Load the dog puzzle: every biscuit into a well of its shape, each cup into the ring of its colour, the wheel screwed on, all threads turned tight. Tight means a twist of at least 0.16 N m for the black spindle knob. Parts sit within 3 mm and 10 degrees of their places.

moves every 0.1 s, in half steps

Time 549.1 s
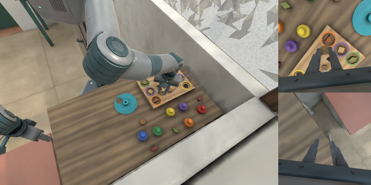C560 R388680287500600500404500528038e330587346 L543676357500600500402500521026e487562315

L525484662501430502500
L524510657500430500500
L523548641500430500500
L518578620502432499500
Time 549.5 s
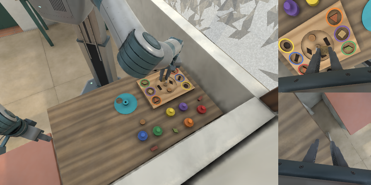C560 R388680287500600500404500528038e330588346 L547677381500600500402500482026e507566322

L514584585502444499500
L508572555502458499500
L502544528500474500500
hold
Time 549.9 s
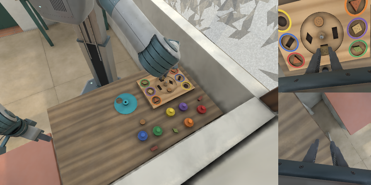C560 R388680287500600500404500528038e330588346 L549689392500600500410500456026e519574329

hold
L499498503
hold
hold
hold
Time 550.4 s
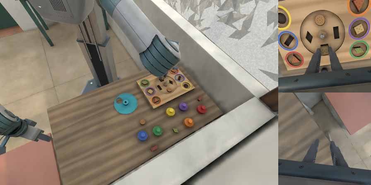C560 R388680287500600500404500528038e330588346 L549690393500600500411500454026e520575330

L499506503
L498516501
L497522502
L497520502
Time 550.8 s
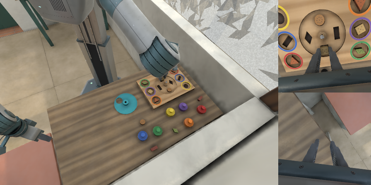C560 R388680287500600500404500528038e330588346 L549693393500600500411500455026e520576330

L498514504
L499510503
hold
hold
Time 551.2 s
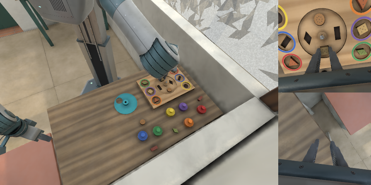C560 R388680287500600500404500528038e330588346 L549695393500600500411500455026e520578331

hold
hold
L498496504500498500508
hold
hold
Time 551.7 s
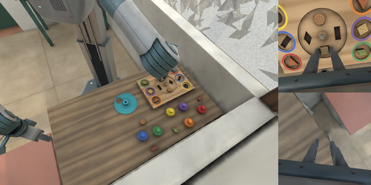C560 R388680287500600500404500528038e330588346 L549695393500600500411500454034e521578331

L498496501500500500500
L498484501
L499462498e496470491
L494430477499502498500
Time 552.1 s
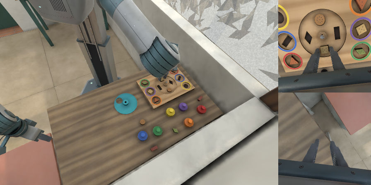C560 R388680287500600500404500528038e330588346 L549692393500600500411500454034e520577330

L488402438496502498500
L478396396492502496522
L473410359491502497500
L470436337489502495500
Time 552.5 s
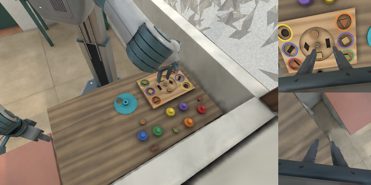C560 R388680287500600500404500528038e330588346 L546678376502600497411500455056e510561323

L470460323489502495500
L466480318489502495500e387426465
L467494315489502495500
L465504316489502495500
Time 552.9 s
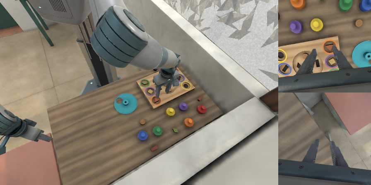C560 R388680287500600500404500528038e330588346 L542675351504600492410500456056e493549317

L465512316489502495500
L467518315489502495500e395522479
L465524316489502495500e379562478
L465532319489502495500e374592481
